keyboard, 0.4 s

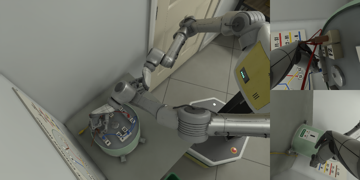R -42 940 462, -87 38 -31, 33 0 -94, 13, tips 16 30 122, 18 72 124, 7 47 80, -11 43 71. L -187 894 224, -7 54 -84, 100 7 -4, 0, tips 18 -42 120, 19 -62 123, 7 -49 68, -11 -46 60. Base. Camera 1820, -2 90 45, 100 2 0

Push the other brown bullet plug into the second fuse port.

R> a1 x1 L> a1 r8 index 0 -1 0
